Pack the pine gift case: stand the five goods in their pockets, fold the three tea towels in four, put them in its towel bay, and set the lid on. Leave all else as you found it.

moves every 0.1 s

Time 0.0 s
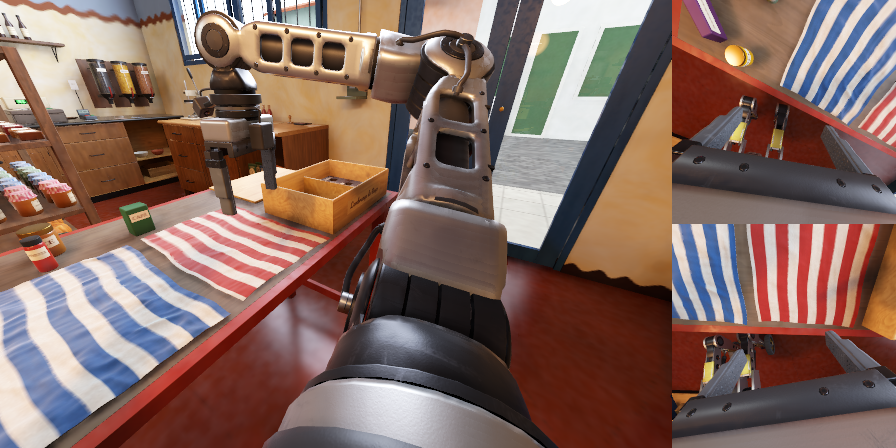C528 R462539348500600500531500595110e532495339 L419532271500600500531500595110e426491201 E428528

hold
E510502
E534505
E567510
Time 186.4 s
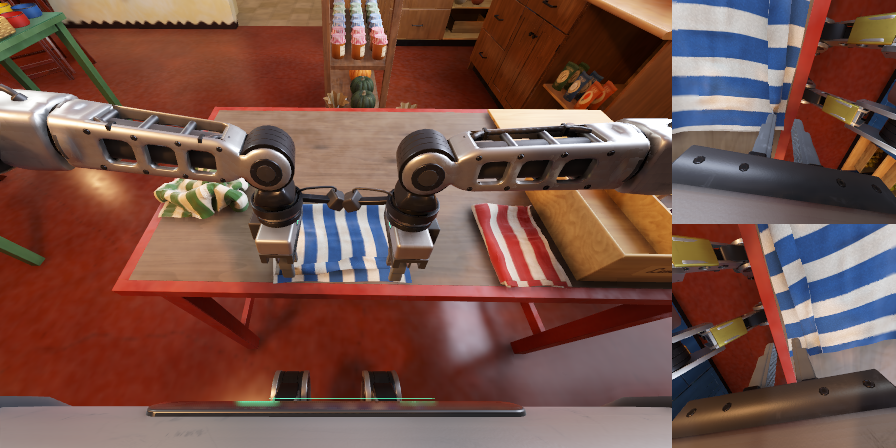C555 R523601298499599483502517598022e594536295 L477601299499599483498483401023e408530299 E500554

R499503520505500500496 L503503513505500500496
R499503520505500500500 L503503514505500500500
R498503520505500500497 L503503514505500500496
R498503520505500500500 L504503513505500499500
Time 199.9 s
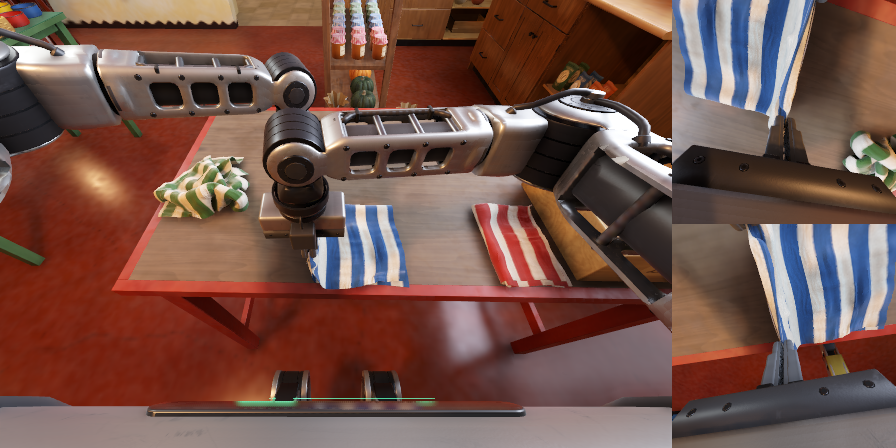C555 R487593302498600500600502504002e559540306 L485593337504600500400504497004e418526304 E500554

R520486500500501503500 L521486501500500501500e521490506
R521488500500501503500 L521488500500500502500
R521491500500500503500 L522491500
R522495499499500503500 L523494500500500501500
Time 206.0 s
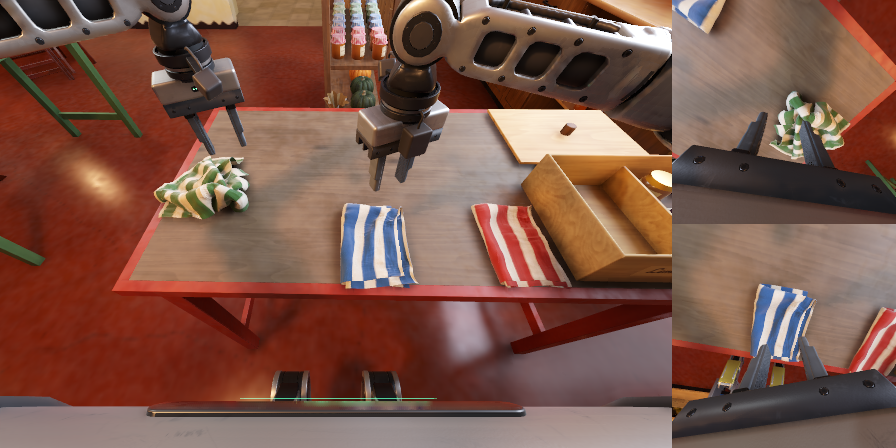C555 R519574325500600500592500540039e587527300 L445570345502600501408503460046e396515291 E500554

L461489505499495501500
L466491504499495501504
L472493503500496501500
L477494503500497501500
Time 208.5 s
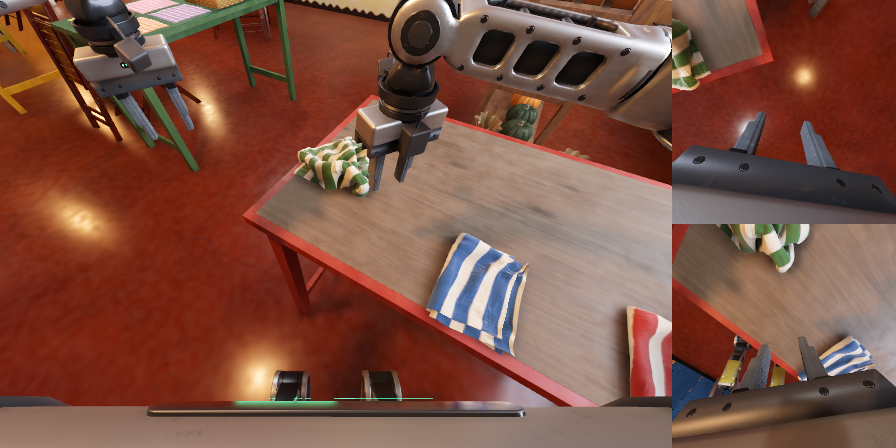C555 R519574325500600500592500540039e589527298 L424564347500600500412500452050e391515288 E500554

B500500582
B500500583
B500500583
B500500582
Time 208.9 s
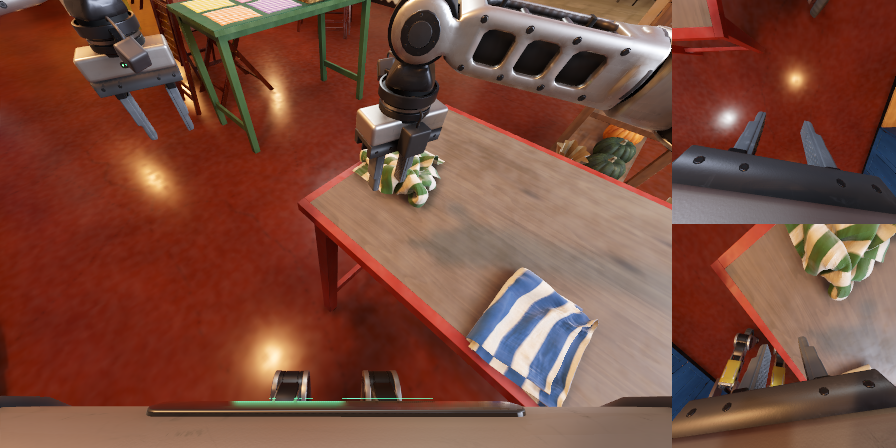C555 R519574325500600500592500540039e586527300 L424564347500600500412500452050e389514284 E500554

B500500580
B500500578
B500500575
B500500572
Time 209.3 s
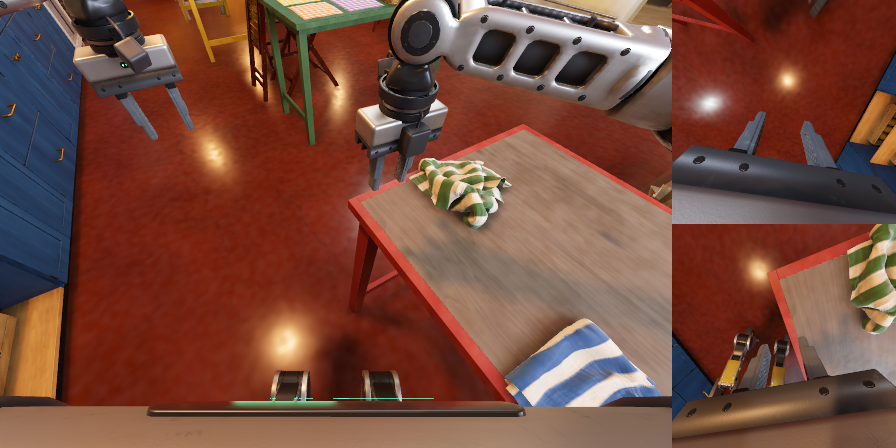C555 R519574325500600500592500540039e589527298 L425564347500600500412500452050e391515287 E500554

B500500568
B500500563
B500500558
B500500552
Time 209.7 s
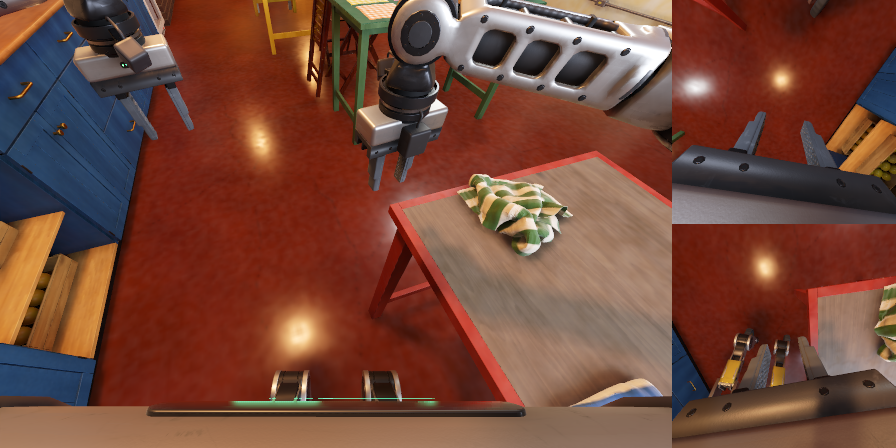C555 R519574325500600500592500540039e588527299 L425564347500600500412500452050e390515286 E500554

L501500500 B500500546
B500500540
R501500500 L501500501 B500500533
B500500526
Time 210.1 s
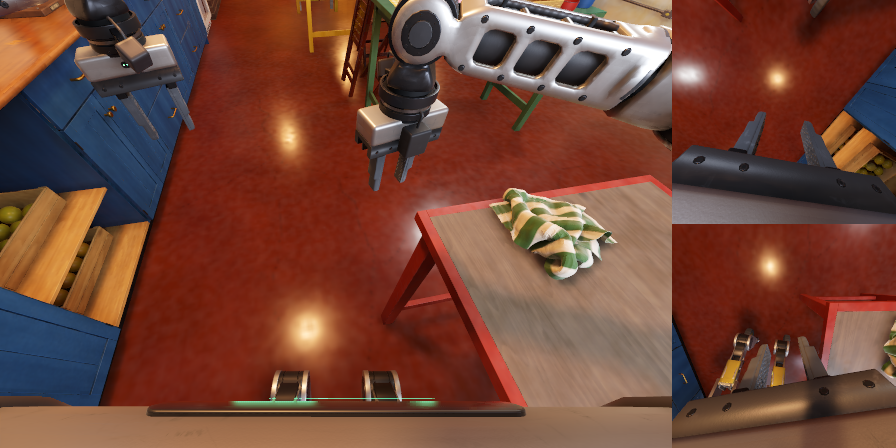C555 R519574325500600500592500540039e587527299 L425564347500600500412500452050e390515286 E500554

B500500519
B500500511
R501500500 L501500500 B501500504
B509500500
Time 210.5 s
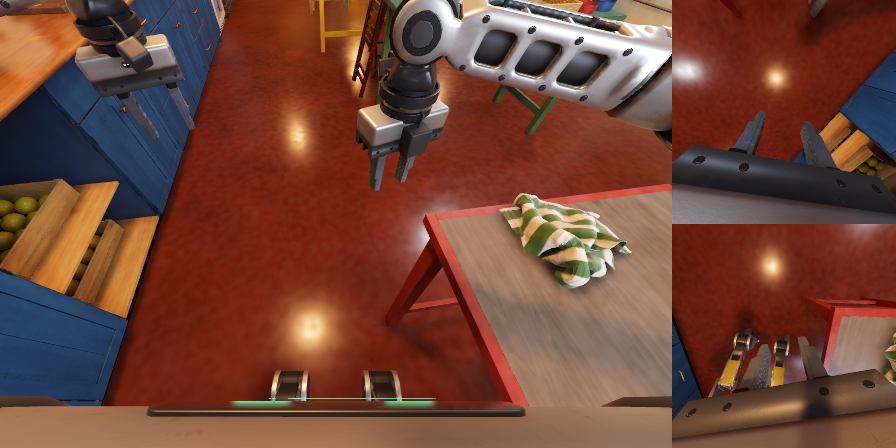C555 R519574325500600500592500540039e587527300 L425564347500600500412500452050e389515284 E500554

B522500500
B537500500
B549500500
B556500500
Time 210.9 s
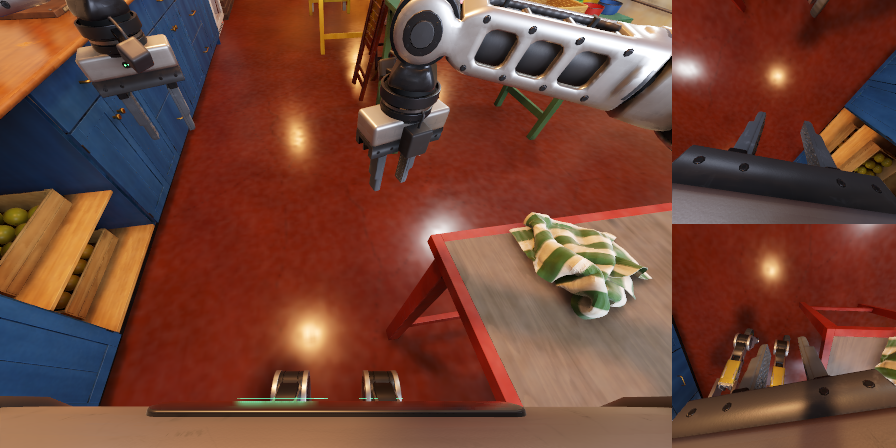C555 R519574325500600500592500540039e587527297 L425564347500600500412500452050e389515282 E500554

B558500500
B556500500
B551500500
B541500500
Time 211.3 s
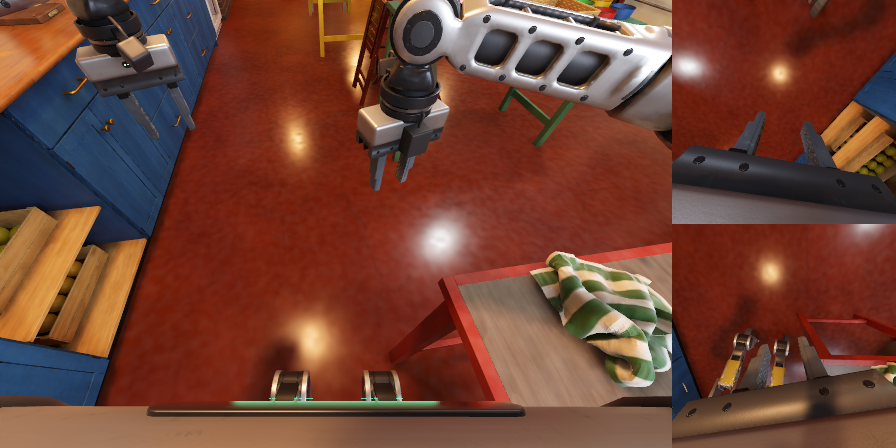C555 R519574325500600500592500540039e587527300 L425564347500600500412500452050e389514284 E500554

B528500500
B513500500
B503500497
B498500488
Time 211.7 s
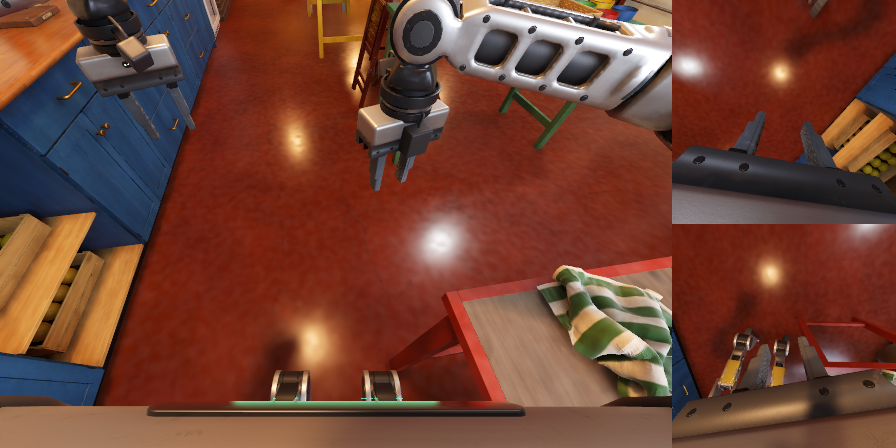C555 R519574325500600500592500540039e586527301 L425564347500600500412500452050e389515284 E500554

B499500477
L501500501 B500500467
B501500457
R501500500 L501500501 B500500448
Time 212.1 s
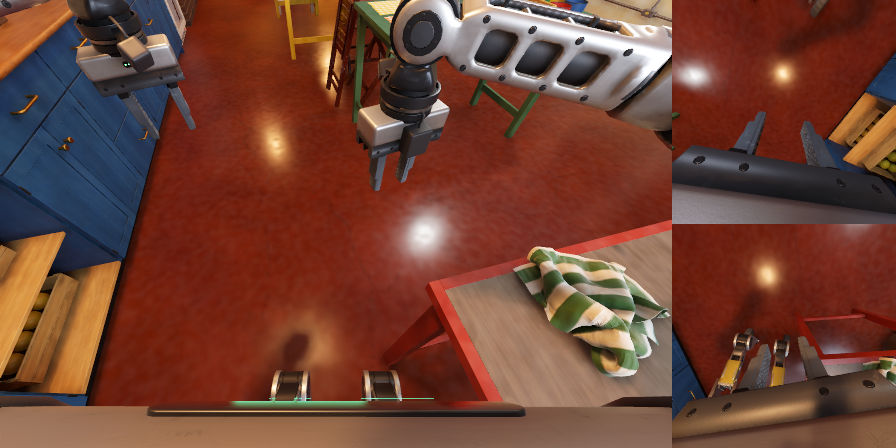C555 R520574325500600500592500540039e585527302 L425564347500600500412500452050e388514283 E500554

B500500441
L501500500 B500500434
B501500429
L501500500 B501500425
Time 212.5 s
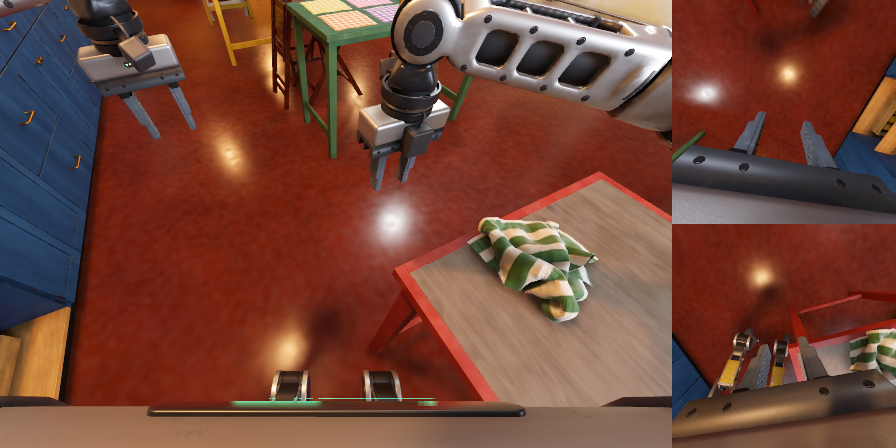C555 R520574325500600500592500540039e585527302 L425564348500600500412500452050e388514282 E500554

R501500500 B500500422
B500500421
B500500422
B500500424
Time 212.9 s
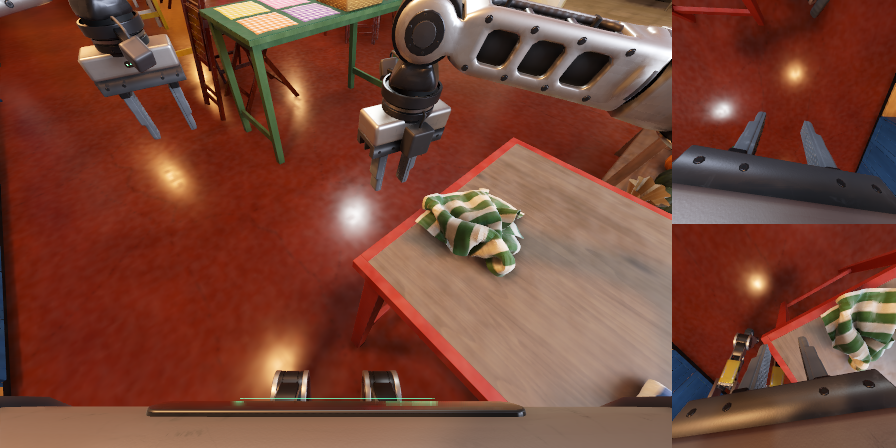C555 R520574325500600500592500540039e585527302 L426564347500600500412500452050e388514282 E500554

B500500428
B500500433
B500500439
R499500500 B500500446
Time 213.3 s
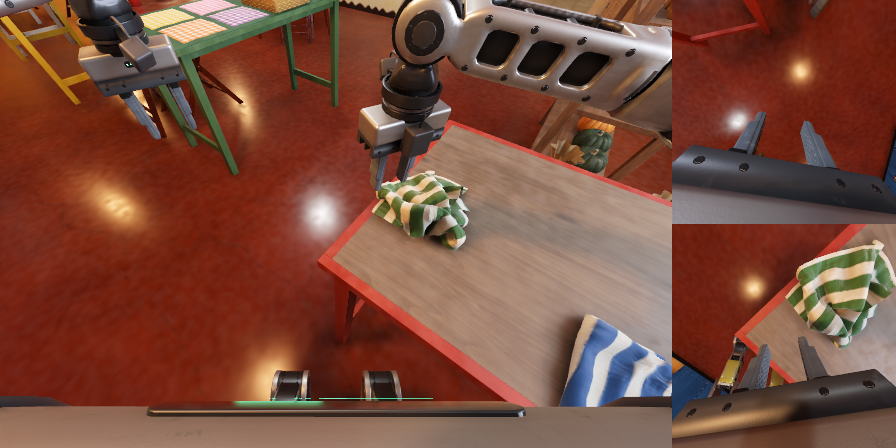C555 R520574325500600500592500540039e585527302 L425564347500600500412500452050e388514283 E500554

B500500454
L499500500 B500500464
B500500475
R499500500 L499500499 B500500485
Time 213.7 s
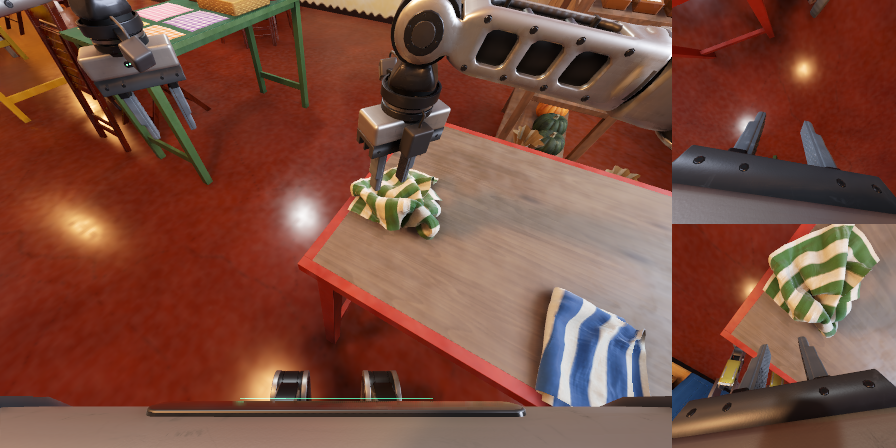C555 R520574325500600500592500540039e586527301 L425564347500600500412500452050e389514284 E500554

L498500499
R499500500
hold
hold
hold
